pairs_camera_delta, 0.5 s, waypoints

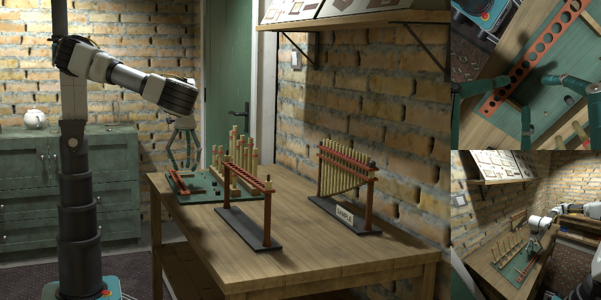R -148 64 1846, -1 98 19, 92 -7 39, 56, tips 0 -35 199, 30 17 200, -30 17 199. Base. Camera 1333, 1 -98 -20

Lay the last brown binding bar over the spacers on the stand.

position x=-23 y=+18 z=+49 rotation rx=+0.5 ry=+9.6 rz=+2.1 grip=+1 thumb thumb_x=+0 thumb_y=+0 thumb_z=+0 index index_x=+0 index_y=+0 index_z=+0 middle middle_x=+0 middle_y=+0 middle_z=+0 | base forward=+0 left=+0 turn_left=+0.0
